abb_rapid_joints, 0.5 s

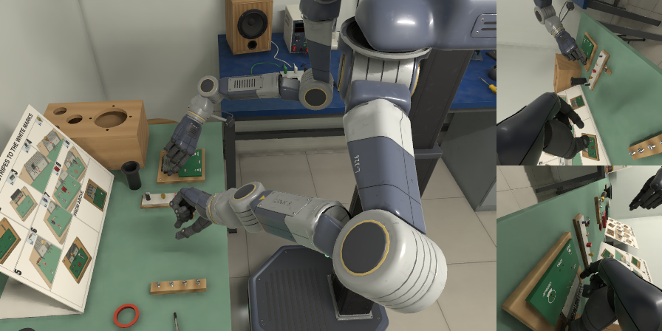R joints -12 0 25 79 55 -61 -139, 476 -154 27, 66 2 -75, -2 100 1, 56, tips 15 -1 124, 15 96 125, 6 43 74, -10 40 66, -21 39 59. L joints 76 76 -138 114 -27 -16 32, 417 194 151, 67 13 -73, -18 98 1, 4, tips 15 -33 125, 16 -60 125, 6 -44 74, -10 -40 66, -21 -39 59. Torso joints 711. Base. Camera 309 741 855, -5 -72 -69, -100 6 1
T_ROB_R: MoveAbsJ [-12.1,0.0,24.9,78.6,54.8,-61.4,-138.7], vmax, fine, tool0;
T_ROB_R: g_MoveTo 55.6;
T_ROB_R: Set_thumb [15.0,-1.0,124.4];
T_ROB_R: Set_index [15.2,95.9,125.3];
T_ROB_R: Set_middle [6.0,43.3,74.0];
T_ROB_R: Set_ring [-10.0,40.3,65.5];
T_ROB_R: Set_little [-21.5,39.3,59.1];
T_ROB_L: MoveAbsJ [76.2,76.0,-138.1,113.7,-27.0,-15.7,31.6], vmax, fine, tool0;
T_ROB_L: g_MoveTo 4.5;
T_ROB_L: Set_thumb [14.6,-32.6,124.8];
T_ROB_L: Set_index [15.6,-60.4,125.5];
T_ROB_L: Set_middle [6.1,-43.8,74.2];
T_ROB_L: Set_ring [-9.9,-40.1,65.9];
T_ROB_L: Set_little [-21.4,-39.0,59.4];
Set_torso [710.6];
Set_base [0.0,0.0,0.0];

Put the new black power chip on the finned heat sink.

T_ROB_R: g_MoveTo 69.8;
T_ROB_R: Set_thumb [15.0,-11.3,122.9];
T_ROB_R: Set_index [15.2,105.2,123.8];
T_ROB_R: Set_middle [6.0,43.3,74.2];
T_ROB_R: Set_ring [-10.0,40.3,65.7];
T_ROB_R: Set_little [-21.2,39.3,59.1];
T_ROB_L: g_MoveTo 4.3;
T_ROB_L: Set_thumb [14.6,-32.1,124.2];
T_ROB_L: Set_index [15.1,-60.7,125.7];
T_ROB_L: Set_middle [6.1,-43.6,73.4];
T_ROB_L: Set_ring [-10.0,-40.2,65.7];
T_ROB_L: Set_little [-21.0,-38.9,58.8];
